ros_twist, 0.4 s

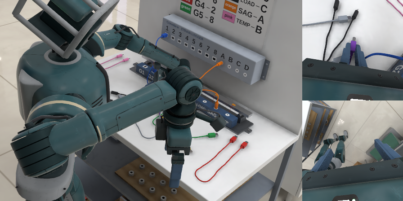R 312 -366 412, 0 0 -100, 0 -100 0, 110. L 307 516 22, -75 6 -65, 7 100 1, 13. Base. Camera 171 -1109 1090, 9 82 -56, 100 -5 8

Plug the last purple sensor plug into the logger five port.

right_twist: {linear: {x: 0.000, y: 0.000, z: 0.000}, angular: {x: 0.00, y: 0.00, z: 0.00}}
right_gripper: {position: 0.110}
left_twist: {linear: {x: 0.026, y: 0.004, z: 0.152}, angular: {x: -0.23, y: -0.12, z: -0.37}}
left_gripper: {position: 0.000}
cmd_vel: {linear: {x: 0.000, y: 0.000}, angular: {z: 0.000}}
